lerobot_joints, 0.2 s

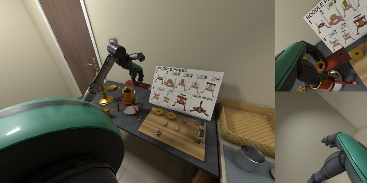R joints 6 13 62 128 87 -63 44, 386 -448 377, 71 70 11, 67 -71 21, 96, tips 15 -12 123, 21 106 124, 4 106 125, -13 107 122, -28 104 102. L joints 5 57 39 121 55 -103 22, 399 476 259, 0 -1 -100, -94 -34 0, 28, tips 15 -26 124, 23 -69 125, 6 -69 125, -10 -42 56, -22 -42 51. Torso joints 265. Base. Head 52 29. Camera 103 72 520, 49 69 -54, 78 -62 -8
{"right_j1.pos": 6.1, "right_j2.pos": 13.4, "right_j3.pos": 62.5, "right_j4.pos": 128.2, "right_j5.pos": 86.8, "right_j6.pos": -63.4, "right_j7.pos": 44.0, "right_grip.pos": 100, "right_thumb_x.pos": 14.9, "right_thumb_y.pos": -12.0, "right_thumb_z.pos": 123.1, "right_index_x.pos": 21.1, "right_index_y.pos": 105.6, "right_index_z.pos": 124.2, "right_middle_x.pos": 3.9, "right_middle_y.pos": 106.3, "right_middle_z.pos": 125.3, "right_ring_x.pos": -12.6, "right_ring_y.pos": 106.7, "right_ring_z.pos": 121.6, "right_little_x.pos": -28.1, "right_little_y.pos": 104.4, "right_little_z.pos": 102.2, "left_j1.pos": 5.5, "left_j2.pos": 57.3, "left_j3.pos": 38.9, "left_j4.pos": 120.9, "left_j5.pos": 55.1, "left_j6.pos": -102.9, "left_j7.pos": 22.2, "left_grip.pos": 29, "left_thumb_x.pos": 14.5, "left_thumb_y.pos": -26.0, "left_thumb_z.pos": 124.0, "left_index_x.pos": 23.3, "left_index_y.pos": -68.8, "left_index_z.pos": 125.0, "left_middle_x.pos": 6.1, "left_middle_y.pos": -69.1, "left_middle_z.pos": 124.8, "left_ring_x.pos": -10.4, "left_ring_y.pos": -42.2, "left_ring_z.pos": 55.8, "left_little_x.pos": -22.0, "left_little_y.pos": -42.1, "left_little_z.pos": 50.7, "t1.pos": 265.2, "forward.pos": 0.0, "left.pos": 0.0, "turn_left.pos": 0.0, "pan.pos": 51.6, "tilt.pos": 28.8}

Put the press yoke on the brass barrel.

{"right_j1.pos": 6.1, "right_j2.pos": 13.3, "right_j3.pos": 62.5, "right_j4.pos": 128.1, "right_j5.pos": 86.8, "right_j6.pos": -63.4, "right_j7.pos": 43.9, "right_grip.pos": 100, "right_thumb_x.pos": 14.9, "right_thumb_y.pos": -12.0, "right_thumb_z.pos": 123.1, "right_index_x.pos": 21.1, "right_index_y.pos": 105.6, "right_index_z.pos": 124.3, "right_middle_x.pos": 3.9, "right_middle_y.pos": 106.3, "right_middle_z.pos": 125.3, "right_ring_x.pos": -12.6, "right_ring_y.pos": 106.7, "right_ring_z.pos": 121.6, "right_little_x.pos": -28.1, "right_little_y.pos": 104.3, "right_little_z.pos": 102.2, "left_j1.pos": 4.4, "left_j2.pos": 57.8, "left_j3.pos": 45.9, "left_j4.pos": 114.9, "left_j5.pos": 56.4, "left_j6.pos": -103.6, "left_j7.pos": 13.6, "left_grip.pos": 14, "left_thumb_x.pos": 17.9, "left_thumb_y.pos": -56.1, "left_thumb_z.pos": 112.9, "left_index_x.pos": 21.3, "left_index_y.pos": -53.3, "left_index_z.pos": 120.7, "left_middle_x.pos": 5.5, "left_middle_y.pos": -53.6, "left_middle_z.pos": 118.7, "left_ring_x.pos": -10.6, "left_ring_y.pos": -42.4, "left_ring_z.pos": 55.7, "left_little_x.pos": -21.6, "left_little_y.pos": -42.1, "left_little_z.pos": 50.5, "t1.pos": 265.4, "forward.pos": 0.0, "left.pos": -0.1, "turn_left.pos": 0.0, "pan.pos": 51.6, "tilt.pos": 28.8}
